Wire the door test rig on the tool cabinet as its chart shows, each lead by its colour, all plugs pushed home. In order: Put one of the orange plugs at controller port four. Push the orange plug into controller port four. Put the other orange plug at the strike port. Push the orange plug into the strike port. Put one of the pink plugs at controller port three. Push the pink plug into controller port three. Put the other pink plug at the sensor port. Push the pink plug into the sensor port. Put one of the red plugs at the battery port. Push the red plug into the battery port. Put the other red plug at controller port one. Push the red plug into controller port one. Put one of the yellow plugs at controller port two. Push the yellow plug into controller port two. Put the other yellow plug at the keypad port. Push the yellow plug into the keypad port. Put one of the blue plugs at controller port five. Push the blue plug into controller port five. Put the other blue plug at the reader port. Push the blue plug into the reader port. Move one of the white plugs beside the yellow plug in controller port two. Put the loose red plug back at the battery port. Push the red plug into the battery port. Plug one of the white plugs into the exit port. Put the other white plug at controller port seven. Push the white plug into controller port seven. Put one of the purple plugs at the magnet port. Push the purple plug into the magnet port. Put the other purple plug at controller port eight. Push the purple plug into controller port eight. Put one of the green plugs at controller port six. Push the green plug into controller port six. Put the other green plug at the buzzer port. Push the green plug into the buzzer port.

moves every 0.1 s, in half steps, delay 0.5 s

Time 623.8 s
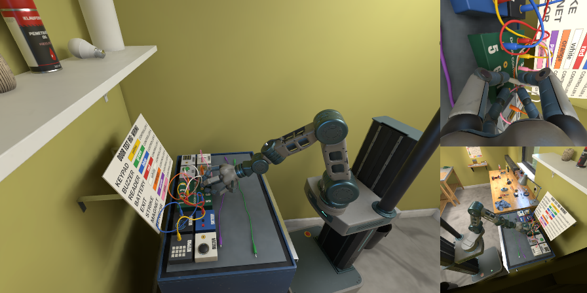C533 R483660415413549504468438572030t500475658i524500657m500524657r475500657e593581402

R478500502496500443500
R480504502497502451500
R485506500498502463500
R494504500498500480500
hold
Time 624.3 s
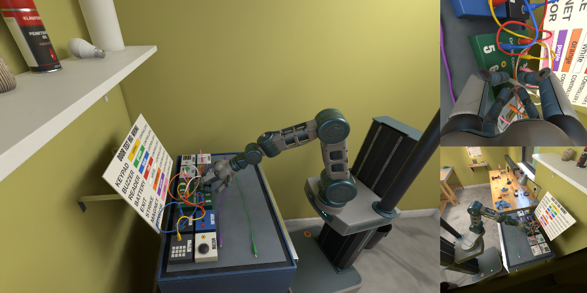C533 R482658415426567503455447572030t500475658i524500657m500524657r475500657e592580402

hold
R500500500500500500500
hold
hold
Rt500506500i495500500m500495500r505500500
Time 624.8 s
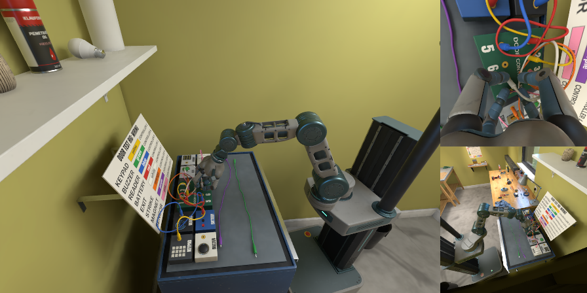C533 R478659415456590502440469574030t500475658i524500657m500524657r475500657e577585406

hold
Rt500506500m500495500r505500500
Rt500506500i495500500m500495500r505500500
Rt500506500i495500500m500495500r505500500
Rt500506500i495500500m500495500r505500500
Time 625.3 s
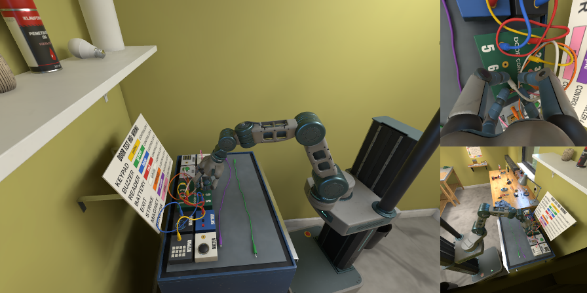C533 R478659415456590502440469574030t500475658i524500657m500524657r475500657e577585406

Rt500506499i495500500m500495500r505500500
Rt500501499i495500500m500497500r505500500
Ri495500500m500500499r501500500
Rt500507496i493500496m500491495r508500495
Rt500519490i477500485m500474484r525500484
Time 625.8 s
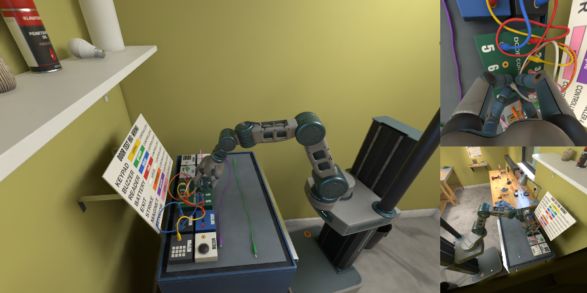C533 R478659415456590502440469574012t500485658i517500657m500516657r483500658e577585406

Rt500527482i464500471m500461471r538500470
Rt500529480i461500467m500459466r541500466
Rm500459467r540500467
hold
Rt500527481
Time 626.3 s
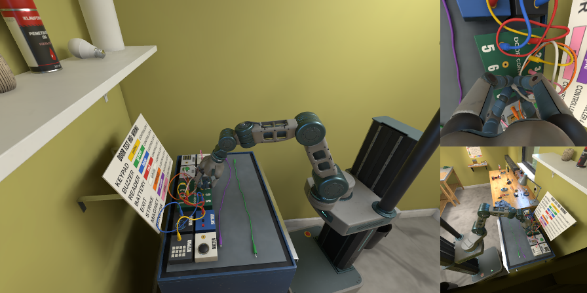C533 R479659415457590502440469574008t500488657i512500658m500514657r486500657e577585406

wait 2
R496500501
R496502501
R496504501
R496508501
R496512501e498508494
R496514501
R496518499
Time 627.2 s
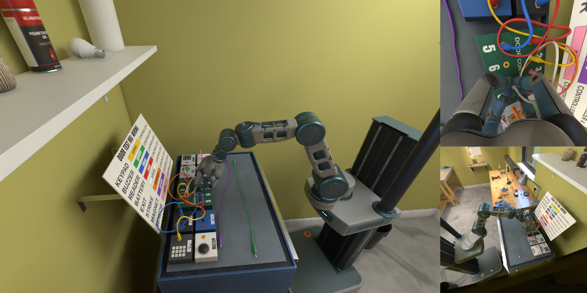C533 R479660415457590502440469574004t500490656i511500656m500513657r488500656e577585406

R496522499
R496524499
R496528501
R494528502
R496502501
hold
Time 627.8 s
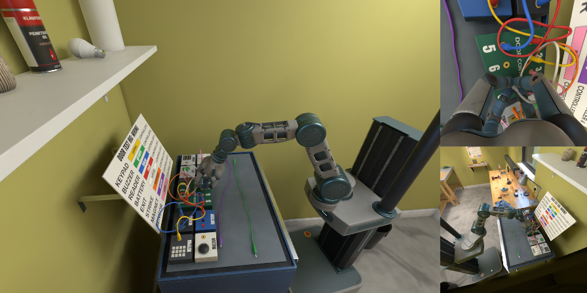C533 R479660415456590502440469574004t500490656i511500656m500513657r488500656e577586406

hold
hold
hold
hold
R498500501500500500500
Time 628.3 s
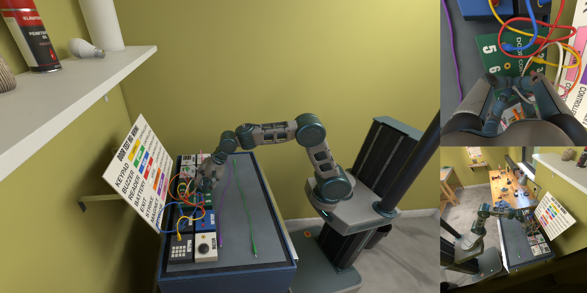C533 R479661415456590502440469573004t500490656i511500656m500513657r488500656e576586406

hold
hold
hold
R500500500500500500500
hold
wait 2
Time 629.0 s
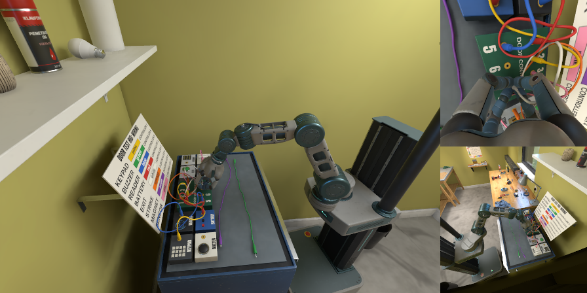C533 R479661415457590502439470573004t500490656i511500656m500513657r488500656e576586406

Rt500528481
Rt500523484i467500473m500465472r534500473
Rt500505494i487500489m500485488r514500489
Rt500487500i511500499m500509499r490500499
Rt500481502i518500501m500517501r483500501
Rt500480503i521500502m500519502r481500502
Rt500489502i514500502m500513502r487500502
Rt500497500i505500501m500505501r495500501
Rt500501500r500500501
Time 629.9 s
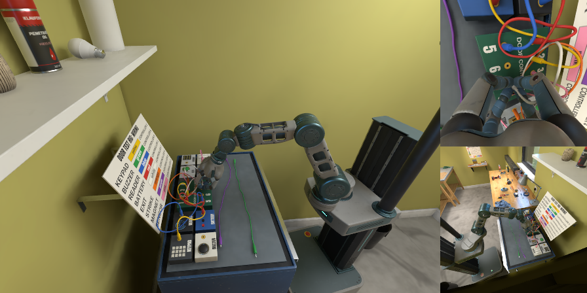C533 R479661415458591502439470573006t500488655i512500656m500513656r487500656e576586406

Ri499500500m500499500
Ri498500499m500497499r502500499
Ri499500500m500499500r501500500
hold
Rr499500500
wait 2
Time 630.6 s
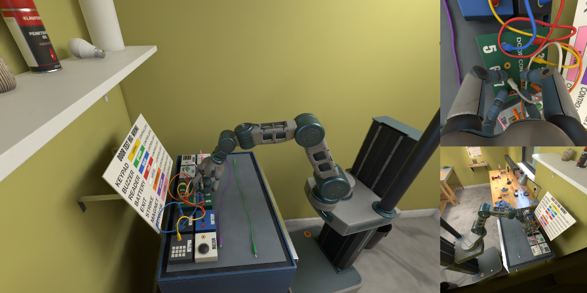C533 R479661415458590502439470573040t500471657i530500657m500529657r471500657e576586406

R498498501501500502500
R502492501t500499500
R508482500
R515472500
R516464500
R520462498
R527460499499500502500t500501500
R535458499500500506500
R543456498501500510500
R541462497500500508500
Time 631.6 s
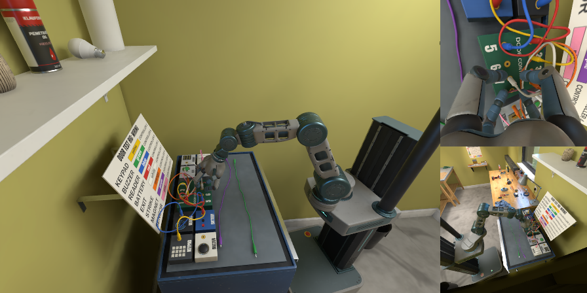C533 R480658415457590502440469573040t500470657i530500657m500529657r470500657e579585405

R532472497500500506500
R516484500
R506492500
hold
hold
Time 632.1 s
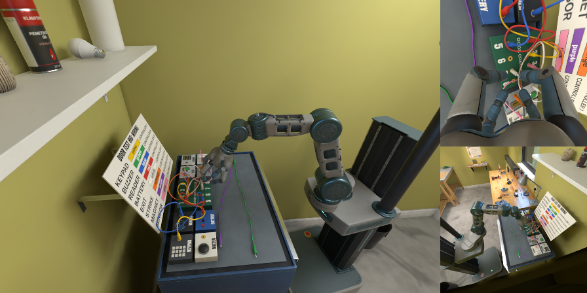C533 R488647415452588502441466573040t500471657i530500657m500529657r470500657e590580403

hold
R516500489496504499500t500492500i507500500m500508500r493500500
R533498478489510497500t500480500i519500500m500520500r481500500
R550498455481520491500t500479500i521500500m500521500r479500500
R556504434475526484500
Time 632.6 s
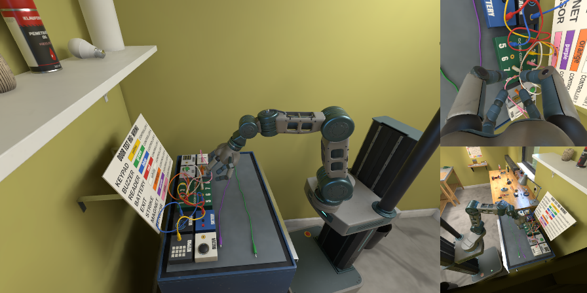C533 R493643415450586502442465573040t500471657i530500657m500529657r470500657e596578402

R541514410472530481500
R522522394474532480500
R506530382480534487500
R501534379485534498500
R501534379490532507500
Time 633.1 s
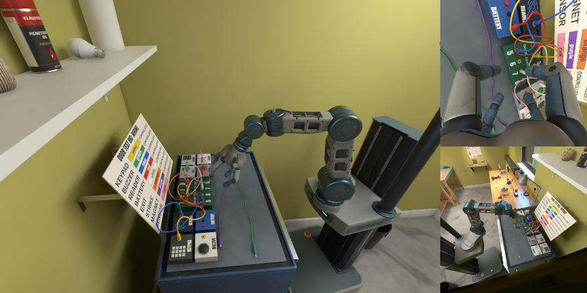C533 R501643408454589498449475582076t500452657i547500658m500547658r453500657e601577401

R502534389491530511500
R500528417493524510500
R499518446496516507500
R499506475499508504500
hold
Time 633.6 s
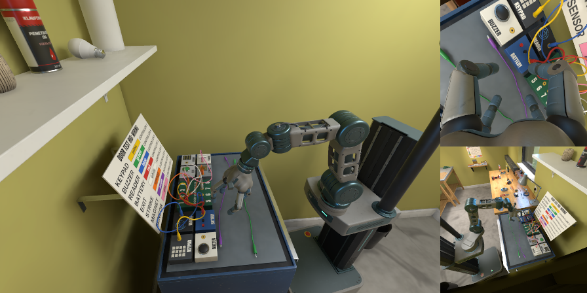C533 R506650379461592493475497597084t500448657i552500657m500551658r448500657e601578394

R500500500
hold
R500500500
Rt500504501i499500501m500499501r502500501
Rt500521504i493500506m500493505r507500505
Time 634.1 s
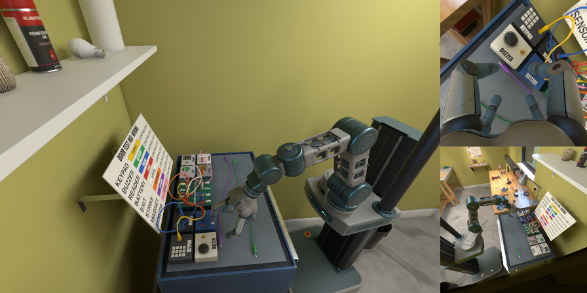C533 R506655363455589496491500600084t500448657i552500657m500551658r448500657e602580385

Rt500545502i483500509m500484509r516500510
Rt500563491i478500509m500478509r522500509
Rt500563478r519500506
Rt500539481
Rt500521485r506500500
Rt500505496i497500499m500494499r504500499
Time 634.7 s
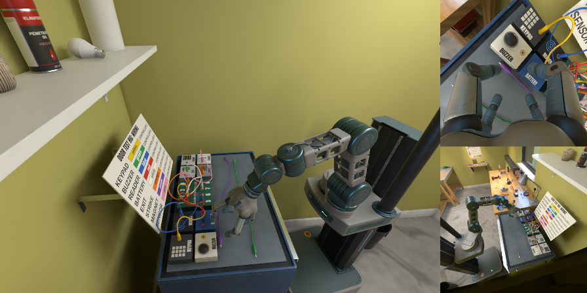C533 R506655363455589496491500600070t500460660i549500661m500548660r451500660e602580385

Rt500500499i491500493m500484491r506500493
Rt500491505i488500479m500486478r511500479
Rt500483509i493500463m500485462r506500463
Rt500482509i501500467m500491464r501500466
Rt500484508i504500475m500492469
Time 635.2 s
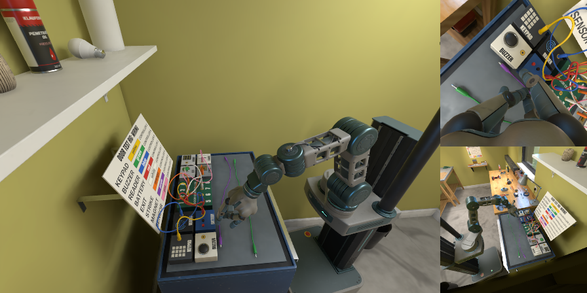C533 R506655363455589496491500600000t500523646i529500668m500535669r472500668e602580385

Rm500498482
Rt500494502i501500494m500502493r497500497
Ri501500497m500501497r499500496
R492508500
R475524499m500499499r500500497
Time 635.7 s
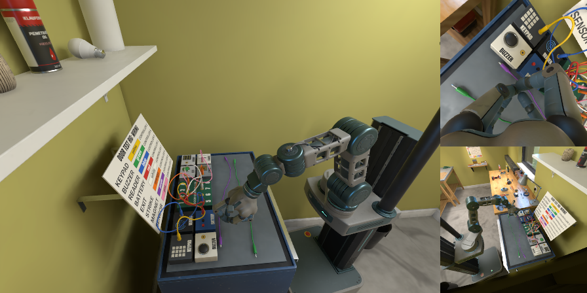C533 R506655363455589496491500600000t500507655i519500634m500522637r482500634e602580385

R464544498
R464562498t500501500m500499500
R477562498
R489550499e483516490
R500534500499500502500
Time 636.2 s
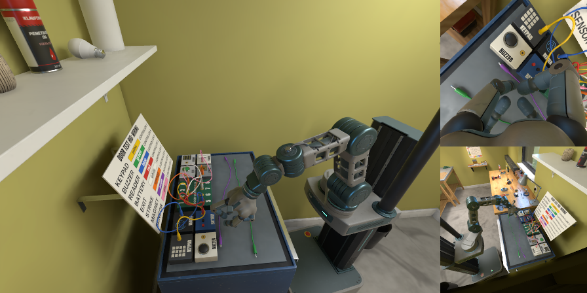C533 R505656363455589496491500600004t500499657i521500625m500522625r479500625e602580385

R508520500
R517510501
R530506504
R540504503t500498501
R540504503
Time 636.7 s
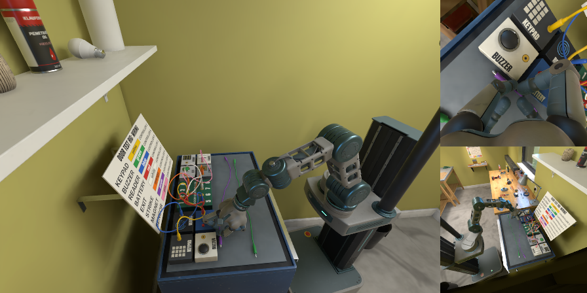C533 R498670362455589496491500600002t500500657i521500625m500521624r479500625e592584383

R530496502
R515484500t500498502
R502458499
R498430501t500501500
R498418501t500501499
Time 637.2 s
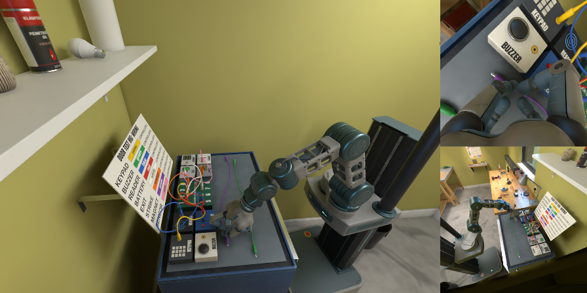C533 R504671362454588495491500600001t500501657i521500625m500521624r479500625e597583383

R498428501
R498452501
R500478500
R500494500
hold
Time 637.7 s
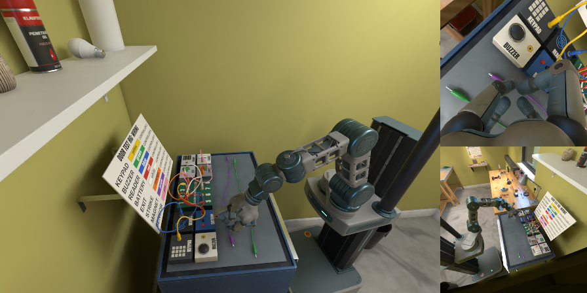C533 R507661363454589496491500600002t500500658i521500625m500521624r479500625e602581384

hold
Rt500499500
Rt500486505i506500511m500506511r493500511
Rt500462510i528500529m500528529r472500529
Rt500432507i555500534m500555534r444500534
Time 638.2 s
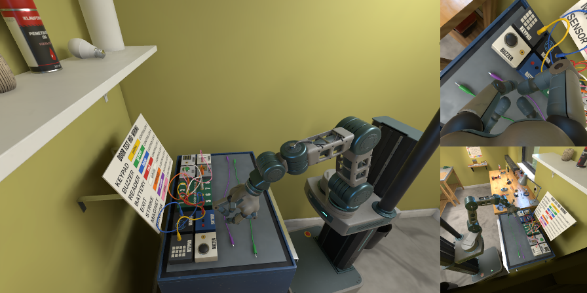C533 R507652363454589496491500600002t500500658i521500625m500521624r479500625e605579385

Rt500428498i565500522m500565522r435500522
hold
Rt500470491i527500498m500526498r474500498
hold
Ri503500499r497500499
Rt500500497i503500497m500503497r497500497
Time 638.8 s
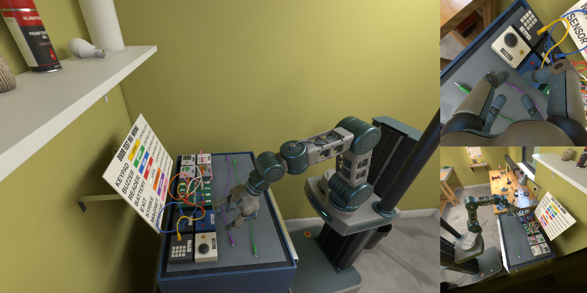C533 R507652363454589496491500600061t500463667i544500651m500544651r456500651e604579385

Rt500512502i493500502m500492502r507500502
Rt500534507i481500506m500481506r519500506
Rt500533505i481500505m500481505r519500505
Rt500534502i481500505m500481505r519500505
Rt500533497i481500503m500481503r519500503
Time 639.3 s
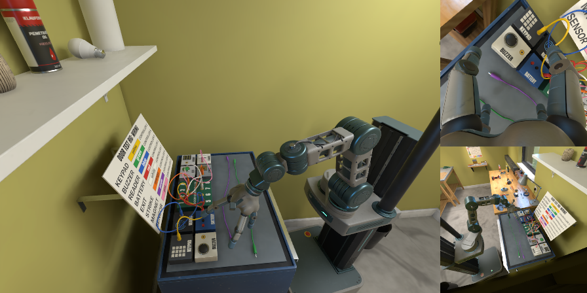C533 R507652363454589496491500600160t500408658i593500658m500592658r407500658e605579385

Rt500530496i481500502m500481502r519500502
Rt500526495i481500501m500481501r519500501
Ri481500500m500481500r519500500
Ri481500499m500481499r519500499
Ri481500498m500481498r519500498
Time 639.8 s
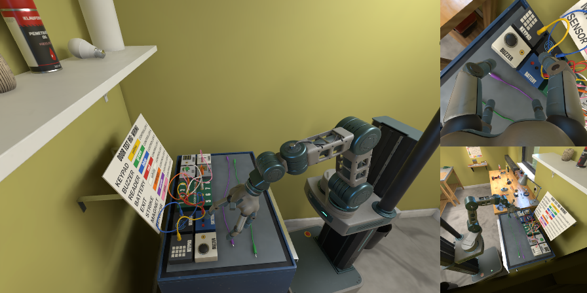C533 R507652363454589496491500600112t500444663i576500662m500575662r425500662e604579385

Ri481500497m500481497r519500497
Ri482500496m500482496r518500496
Ri484500496m500486496r515500496
R502502499499504496500i488500496m500489496r512500496
R507506496495514489500i493500497m500494497r507500497
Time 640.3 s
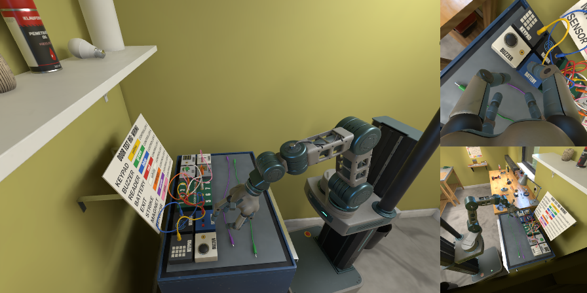C533 R507652363454589496491500600049t500479658i548500664m500547664r452500664e604579385

R514512492491528476500
R519518486487544462500
R523522485486554456500
R527524484489560453500
R525522487494552458500
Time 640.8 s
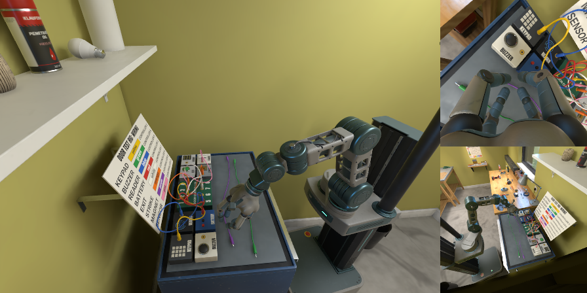C533 R507652363455589496492500600024t500480658i523500660m500523660r477500660e604580385

R518516489500538469500
R509510495501524481500
hold
hold
hold
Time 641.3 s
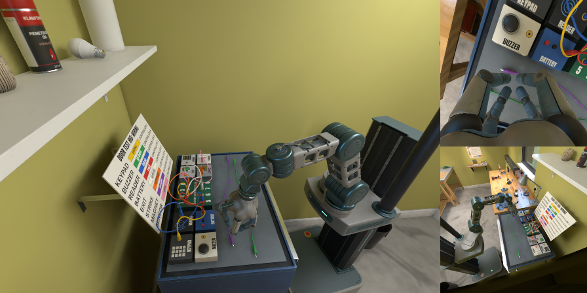C533 R514657359485599499533506594021t500480658i520500658m500520658r480500658e591584382

R500500500
hold
hold
R491510496498500501500t500498500i502500500m500502500r498500500
R481522493
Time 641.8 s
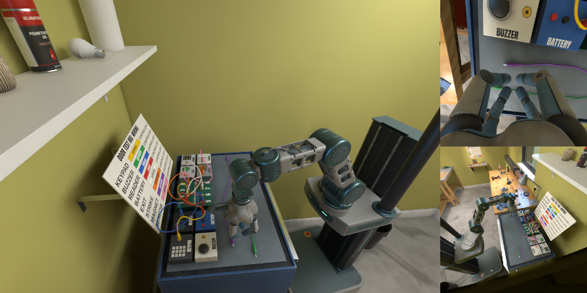C533 R516660358500600501551499586021t500480658i520500658m500520658r480500658e584588381

R471534492i502500500
R468538490498502501500
R478534494
R489528499
R498520499
R498514499
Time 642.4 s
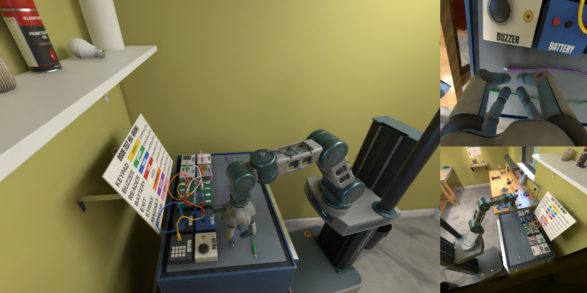C533 R514663357500600500551500586024t500478658i521500658m500521658r479500658e582589381

hold
hold
hold
R502500501t500506500i495500500m500494500r506500500
hold
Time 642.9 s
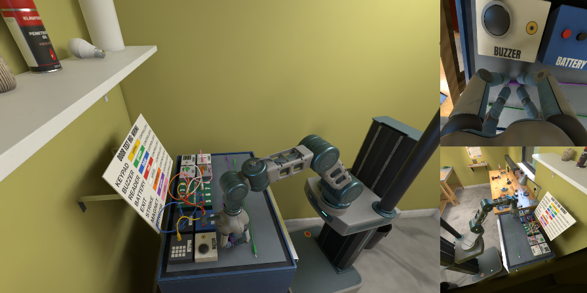C533 R510670356500600499552501586025t500478658i522500658m500522658r478500658e577593380

Rt500506500i494500500m500494500
Rt500506500i494500500m500494500r506500500
Rt500502499i498500499m500497499r503500499
Rt500506496i492500495m500491495r509500495
hold
Rt500506498i492500497m500491496r509500496
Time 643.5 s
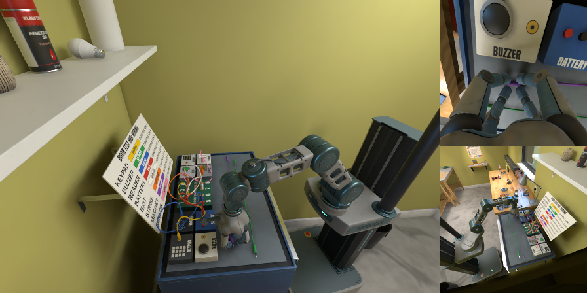C533 R510671356500600499552501586017t500482658i519500658m500518658r482500658e577593380

Ri493500498
Rt500506498i492500497m500491496r509500496
R501500502t500506497i491500495m500490495r510500495
Rt500507496i490500494m500489494r511500494
R500498500t500508496i488500494m500488494r512500494
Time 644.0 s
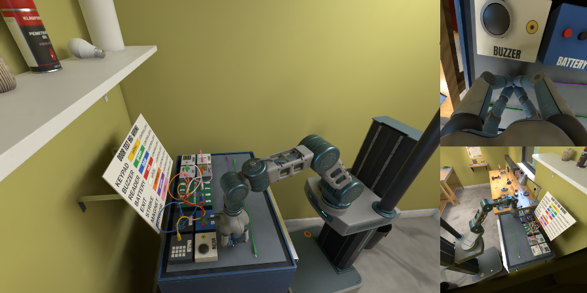C533 R510671356500600499552501586007t500487656i514500656m500513656r487500656e577593380

R500494500m500487493r514500493
Rt500509495i486500493m500486492r515500492
Rt500510494i485500491m500484491r516500491
hold
Rt500512494i483500490m500482490r518500490
Rt500513493i482500489m500481488r519500488
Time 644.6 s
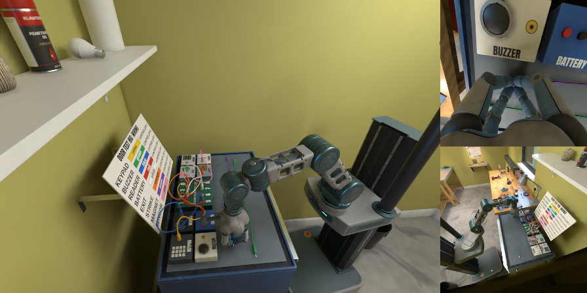C533 R510670356500600499552501586006t500487657i513500656m500513657r487500657e577593380

R500496500i480500489m500480488r520500488
R500490500t500514492i479500488m500479487r521500487
R501474504501498502500t500515492i478500487m500478486r522500486
R503454512499494504500t500515491i477500485m500477485r524500485
R506438527499482513500t500516490i476500484m500476484r525500484
R508430552501468525500t500517490i475500484m500475483r526500483
